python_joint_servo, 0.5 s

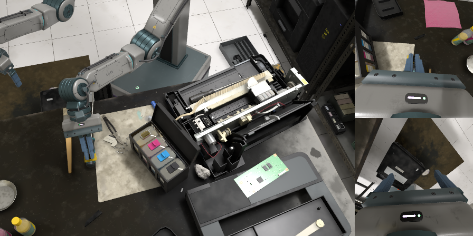R joints 47 0 67 0 -114 0, 724 -240 58, 0 0 -100, 0 -100 0, 110. L joints 50 -9 62 -38 -80 45, 844 251 129, 52 49 -70, 70 -72 1, 5. Torso joints 686. Camera 1113 677 1126, -45 -22 -86, -49 87 4
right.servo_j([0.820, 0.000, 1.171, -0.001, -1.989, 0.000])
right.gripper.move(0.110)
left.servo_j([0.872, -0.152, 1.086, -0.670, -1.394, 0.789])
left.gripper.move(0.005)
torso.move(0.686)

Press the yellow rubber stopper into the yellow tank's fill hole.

left.servo_j([0.750, -0.109, 1.479, -0.786, -1.731, 0.796])
left.gripper.move(0.000)
